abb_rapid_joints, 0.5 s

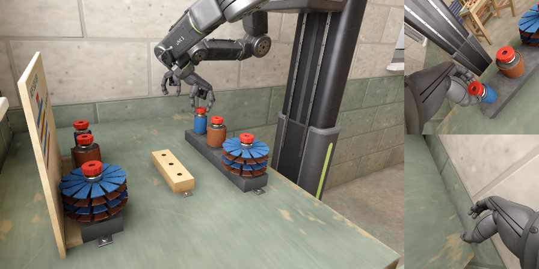R joints -33 14 3 125 -22 -75 67, 293 -346 112, 1 -2 -100, 54 -84 3, 41, tips 12 12 104, 20 66 105, 5 66 105, -8 34 56, -18 33 50. L joints 63 -9 -112 67 106 -80 -118, 291 -90 121, 0 0 -100, 98 -22 0, 26, tips 11 -19 105, 21 -58 106, 5 -57 105, -8 -35 48, -18 -34 44. Torso joints 932. Base. Camera 658 595 358, -44 -81 -39, -89 46 4
T_ROB_R: MoveAbsJ [-32.6,14.1,2.9,124.6,-21.7,-74.8,67.0], vmax, fine, tool0;
T_ROB_R: g_MoveTo 41.0;
T_ROB_R: Set_thumb [12.3,12.2,104.5];
T_ROB_R: Set_index [20.0,66.1,105.5];
T_ROB_R: Set_middle [5.4,65.6,104.9];
T_ROB_R: Set_ring [-8.1,33.6,55.8];
T_ROB_R: Set_little [-18.0,33.1,49.5];
T_ROB_L: MoveAbsJ [63.4,-8.8,-111.7,67.2,106.3,-79.9,-118.4], vmax, fine, tool0;
T_ROB_L: g_MoveTo 26.1;
T_ROB_L: Set_thumb [11.4,-18.7,104.6];
T_ROB_L: Set_index [20.6,-58.0,105.6];
T_ROB_L: Set_middle [4.7,-57.0,105.1];
T_ROB_L: Set_ring [-8.0,-34.8,47.8];
T_ROB_L: Set_little [-17.7,-34.0,43.7];
Set_torso [932.3];
Set_base [0.0,0.0,0.0];

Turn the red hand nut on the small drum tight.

T_ROB_R: MoveAbsJ [-32.6,14.1,2.8,124.5,-21.8,-74.8,67.1], vmax, fine, tool0;
T_ROB_R: g_MoveTo 40.8;
T_ROB_R: Set_thumb [12.4,12.0,104.4];
T_ROB_R: Set_index [20.0,66.2,105.5];
T_ROB_R: Set_middle [5.4,65.2,104.8];
T_ROB_R: Set_ring [-8.1,33.5,55.8];
T_ROB_R: Set_little [-17.8,32.3,49.8];
T_ROB_L: MoveAbsJ [65.5,-11.4,-115.4,65.6,108.9,-80.6,-123.7], vmax, fine, tool0;
T_ROB_L: g_MoveTo 11.3;
T_ROB_L: Set_thumb [14.6,-37.2,100.2];
T_ROB_L: Set_index [18.4,-47.9,102.8];
T_ROB_L: Set_middle [5.3,-49.7,102.3];
T_ROB_L: Set_ring [-9.0,-35.8,46.8];
T_ROB_L: Set_little [-17.7,-35.0,42.7];
